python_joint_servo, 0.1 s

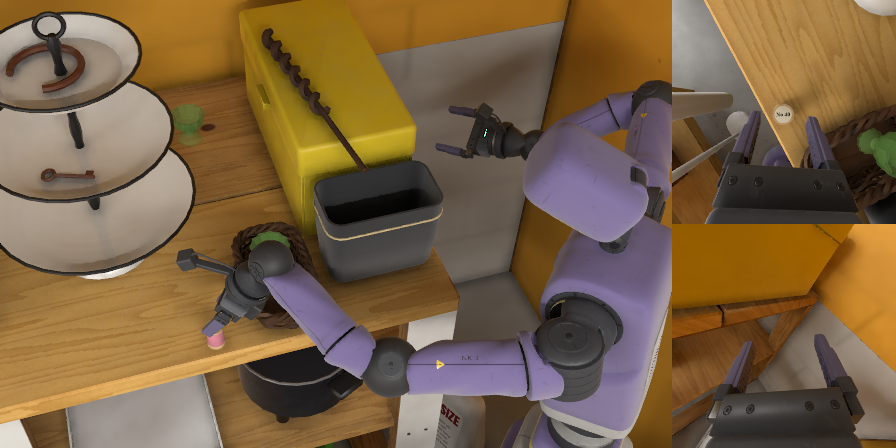R joints 2 101 -28 117 -39 -35 -77, 427 -352 54, 98 -5 -19, 6 -84 53, 68. L joints 88 34 -56 57 -128 81 27, 565 255 78, 52 11 -85, 20 -98 0, 52. Torso joints 314. Camera 3 955 1200, 31 -62 -72, -89 -46 1
right.servo_j([0.039, 1.771, -0.492, 2.049, -0.674, -0.619, -1.350])
right.gripper.move(0.068)
left.servo_j([1.540, 0.585, -0.982, 0.991, -2.232, 1.421, 0.478])
left.gripper.move(0.052)
torso.move(0.314)

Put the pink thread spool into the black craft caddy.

left.servo_j([1.509, 0.571, -0.991, 0.951, -2.240, 1.367, 0.467])
left.gripper.move(0.046)
